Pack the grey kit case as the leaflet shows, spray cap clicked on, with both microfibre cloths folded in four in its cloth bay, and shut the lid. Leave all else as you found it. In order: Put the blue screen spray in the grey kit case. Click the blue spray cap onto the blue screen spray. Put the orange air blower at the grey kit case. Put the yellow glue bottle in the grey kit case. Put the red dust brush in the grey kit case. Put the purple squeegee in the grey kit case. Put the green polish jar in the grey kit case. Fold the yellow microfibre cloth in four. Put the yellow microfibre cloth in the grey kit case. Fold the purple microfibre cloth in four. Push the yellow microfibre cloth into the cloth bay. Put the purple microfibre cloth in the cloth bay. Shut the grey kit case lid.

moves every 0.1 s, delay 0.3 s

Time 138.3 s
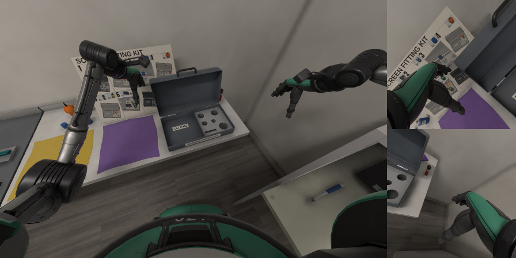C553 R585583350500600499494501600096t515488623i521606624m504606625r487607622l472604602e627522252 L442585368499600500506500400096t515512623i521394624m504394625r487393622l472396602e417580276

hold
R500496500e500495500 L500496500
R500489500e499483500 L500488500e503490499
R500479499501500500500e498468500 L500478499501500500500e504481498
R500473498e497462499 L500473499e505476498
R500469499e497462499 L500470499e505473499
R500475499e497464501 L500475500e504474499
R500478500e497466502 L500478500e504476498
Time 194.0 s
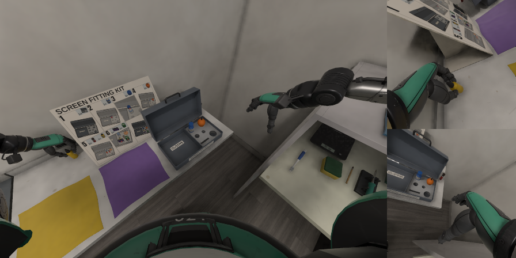C550 R562585341500600500464500593096t515488623i521606624m504606625r487607622l472604602e626515257 L348636333500600500443500418017t515470624i523438626m506439625r490458556l478459551e391571261

L501486498
L503470496
L505453493
L507444491
L513442483e497507476
L520448475
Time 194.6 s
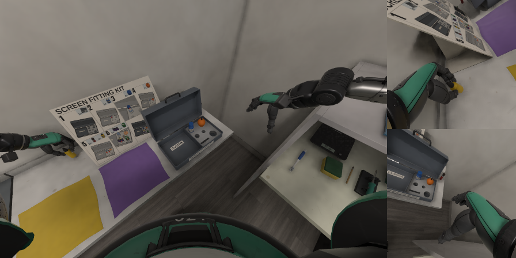C550 R562585341500600499464500593096t515488623i521606624m504606625r487607622l472604602e626515257 L348630332500600500443500418017t515470624i523438626m506439625r490458556l478459551e391573257

L530465463
L537481455
L542494450
L544498452e526521453
L549500459e526515453
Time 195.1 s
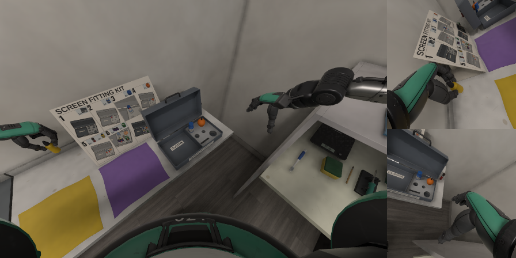C550 R562585341500600499464500593096t515488623i521606624m504606625r487607622l472604602e626515257 L356605322499600501443500418017t515470624i523438626m506439625r490458556l478459551e391578242

L555500469
L561501486
L563501502
L562500517
L559500526499500499500
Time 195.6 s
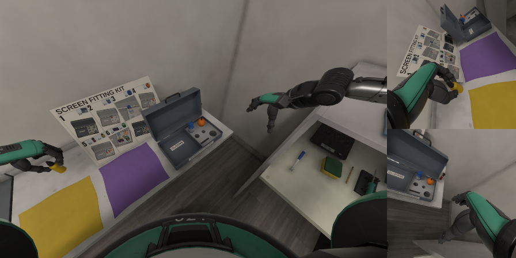C550 R562585341500600500464500593096t515488623i521606624m504606625r487607622l472604602e626515257 L380603301499600501443500418017t515470624i523438626m506439625r490458556l478459551e405589219

L557500531
L556499533t500481494i499511496m500509497r500499500e506508525
L557499533e508509529
L557499533501499499500
L557499532
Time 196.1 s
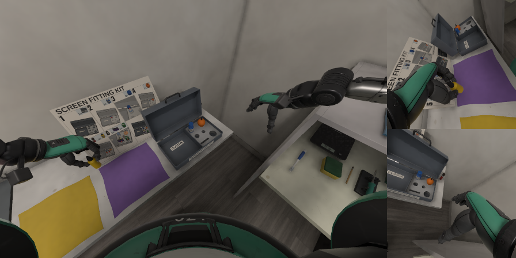C550 R562585341500600500464500593096t515488623i521606624m504606625r487607622l472604602e625515257 L411604309499600499443499418017t515470624i523438626m506439625r490458556l478459551e412593219

L557499533
L557499533e518506539
L557499533t503480494m499510496e523505540
L557499533e526503540
L558499533e528500539
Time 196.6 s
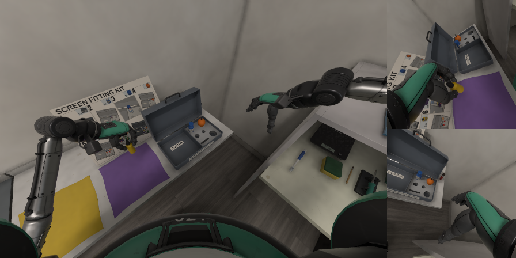C550 R562585341500600500464500593096t515488623i521606624m504606625r487607622l472604602e625515257 L439604326499600499444499417017t513470624i525439625m507439626r490457556l478459551e415596236

L558500532
L558499532500499500500e521492540
L558499533e510485543
L557501533t504480494e504479545
L555508532e504476541
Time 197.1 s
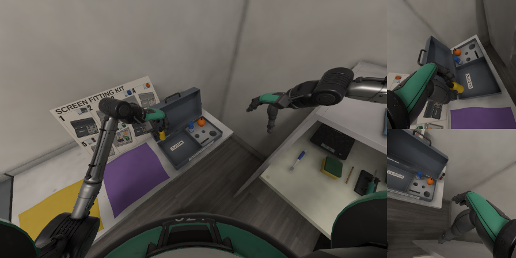C550 R562585341500600500464500593096t515488623i521606624m504606625r487607622l472604602e625515257 L468604342500600499444499417017t514470624i525439625m507439626r490457556l478459551e428597256

L551518529e504475537
L540534523e501480527
L527547517e498487516
L514546510501499499500e500495506
L506535506e502501499
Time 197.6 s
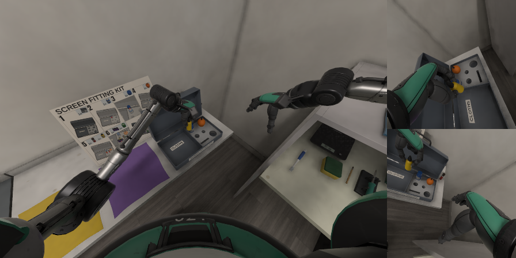C550 R562585341500600500464500593096t515488623i521606624m504606625r487607622l472604602e625515257 L496607358499600499445499417017t515470624i525438625m507439626r490457556l478459551e432587278

L502520502
hold
L500501500
hold
hold
